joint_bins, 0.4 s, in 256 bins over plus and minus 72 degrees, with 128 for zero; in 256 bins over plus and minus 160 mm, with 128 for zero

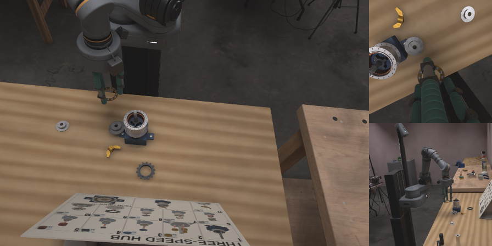R joints -55 84 8 124 -16 56 -58, 386 -3 146, 0 -1 -100, 26 -97 1, 50. Torso joints 774. Base. Camera 868 162 795, -52 9 -85, -3 99 12

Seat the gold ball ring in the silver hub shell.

124 106 131 108 121 148 133 94 128 128 128 128
